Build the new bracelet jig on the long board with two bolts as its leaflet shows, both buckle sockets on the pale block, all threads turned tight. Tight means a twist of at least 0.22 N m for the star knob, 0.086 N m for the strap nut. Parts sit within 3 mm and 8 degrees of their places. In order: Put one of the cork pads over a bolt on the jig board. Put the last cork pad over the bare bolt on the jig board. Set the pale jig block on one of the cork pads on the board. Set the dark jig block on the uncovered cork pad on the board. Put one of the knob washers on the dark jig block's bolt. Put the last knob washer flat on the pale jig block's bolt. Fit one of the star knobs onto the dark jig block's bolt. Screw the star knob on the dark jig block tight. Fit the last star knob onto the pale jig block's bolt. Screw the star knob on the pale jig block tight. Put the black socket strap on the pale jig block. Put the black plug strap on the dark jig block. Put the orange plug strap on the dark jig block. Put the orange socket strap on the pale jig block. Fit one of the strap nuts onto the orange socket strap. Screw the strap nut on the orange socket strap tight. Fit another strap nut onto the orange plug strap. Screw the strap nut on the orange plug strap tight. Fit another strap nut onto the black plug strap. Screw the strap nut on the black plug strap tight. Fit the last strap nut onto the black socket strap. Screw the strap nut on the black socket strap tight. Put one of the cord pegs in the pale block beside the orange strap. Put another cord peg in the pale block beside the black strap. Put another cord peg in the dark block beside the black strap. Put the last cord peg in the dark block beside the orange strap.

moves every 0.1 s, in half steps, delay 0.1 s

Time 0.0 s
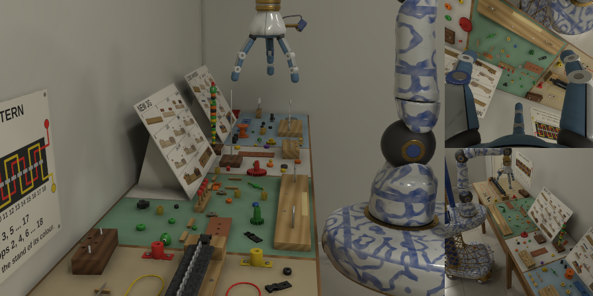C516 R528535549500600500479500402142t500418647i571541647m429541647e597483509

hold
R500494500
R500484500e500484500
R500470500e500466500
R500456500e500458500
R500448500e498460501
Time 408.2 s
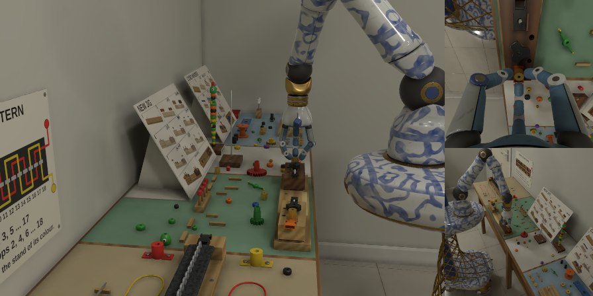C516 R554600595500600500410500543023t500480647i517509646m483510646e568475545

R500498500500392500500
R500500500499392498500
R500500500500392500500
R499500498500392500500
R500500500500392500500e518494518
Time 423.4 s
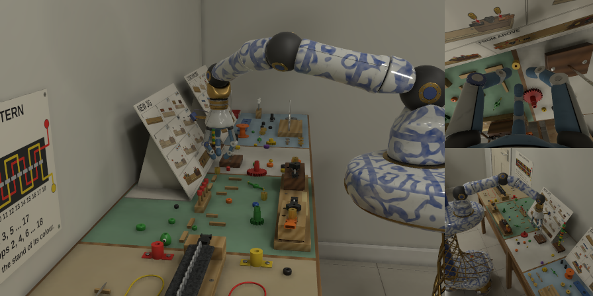C516 R497606621500600500577500564029t500477646i520511646m481511647e539521554

R497494499500432500500
R497498499498426501500e503496505
R497498499500426500500
R497498499500426500500
R497498499500424500500
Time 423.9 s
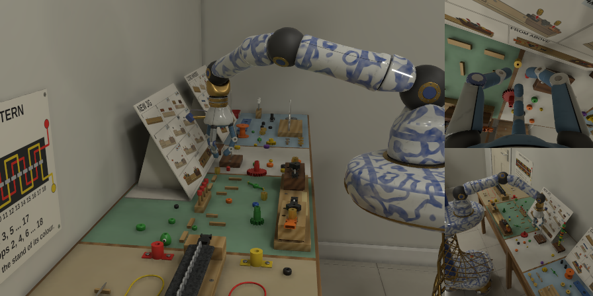C516 R497605620500600500522500598029t500477646i520511646m481511647e540518556

R497496499500424500500
R499496498500424500500
R499498498500424500500
R497498499500426500500
R497498499500426500500e503496507
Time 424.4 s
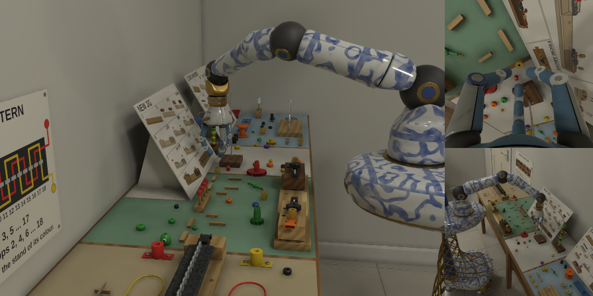C516 R496604620500600500451500587029t500477646i520511646m481511647e542515558

R497498499500428500500
R499498498500436500500
R499502498500448500500
R500514500500470500500
R499520498500490500500
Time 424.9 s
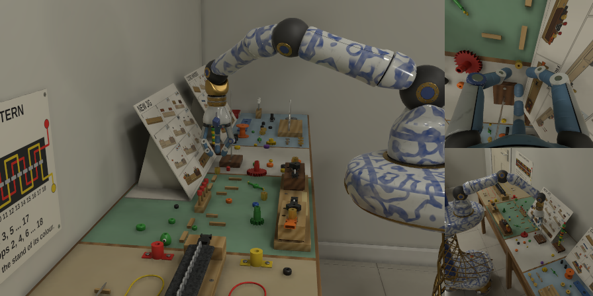C516 R496605620500600500411500545029t500477646i520511646m481511647e543514560

R500514500500498500500
hold
R500500500
hold
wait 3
R500516500
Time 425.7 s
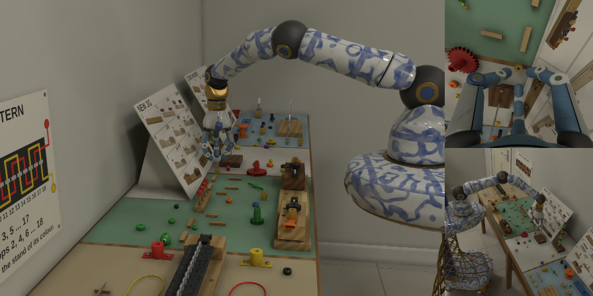C516 R496607620500600500410500543029t500477646i520511646m481511647e543515560

R500534500
R502534499
R502526499500498500500
R501520502
R501520502
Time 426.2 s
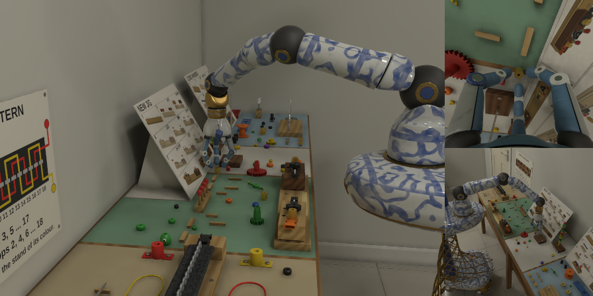C516 R496614620500600500409500542029t500477646i520511646m481511647e542519561

R500520500
R499516498
hold
hold
hold
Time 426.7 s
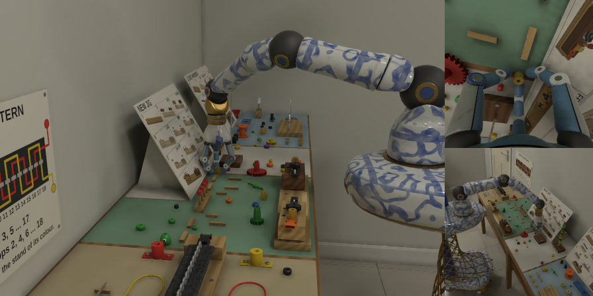C516 R496618620500600500409500543029t500477646i520511646m481511647e542521562

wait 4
Rt500505500i495498500m505497500
Rt500510500i491495500m510495500
Rt500505500i496498500m503498499
Rt500505498i493496497m507496496
Rt500509495i487493492m513492492
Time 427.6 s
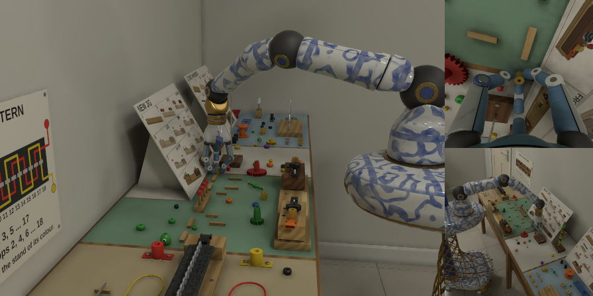C516 R496618620500600500409500543016t500484646i514508646m486508646e542521562

Rt500515492i481489488m520489488
hold
Ri483490490m518491490
Rm517491490
hold
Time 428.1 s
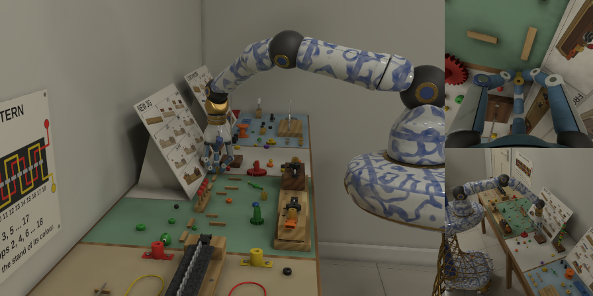C516 R496618620500600500409500543012t500486645i512507645m488506645e542521562

hold
R501484502
R502464499e500482491
R504442498500498500500e503470488
R508430494499490498500
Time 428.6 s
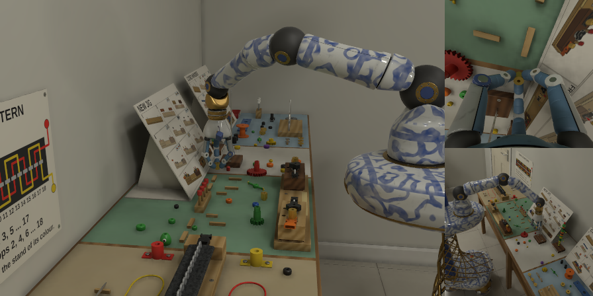C516 R496611620500600500409500542012t500486645i512507645m488506645e542517560

R525444479499462498500
R546464462500436500500
R554478454500426500500
R555482454499422498500
R558484455499422498500e534436477
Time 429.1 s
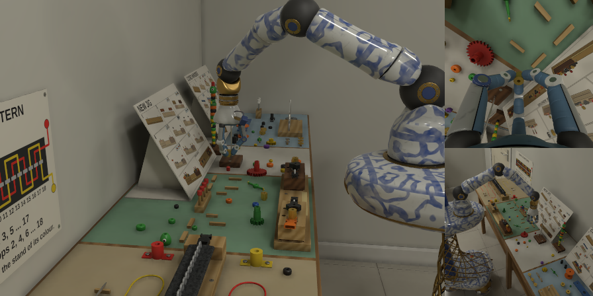C516 R507601610499600500401499487012t500486645i512507645m488506645e549497553

R558486455499422498500
R557486453499422498500
R556486455499422498500
R556486455499422498500
R555486454499424498500
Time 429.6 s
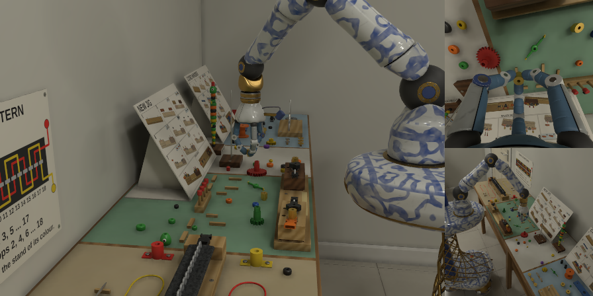C516 R523597597499600500437499423012t500486645i512507645m488506645e562481550

R555486454499424498500t500514493i484489490
R556484455500422500500
R556484455500422500500e551462487
R555486454499422498500e550466485
R555488454499424498500
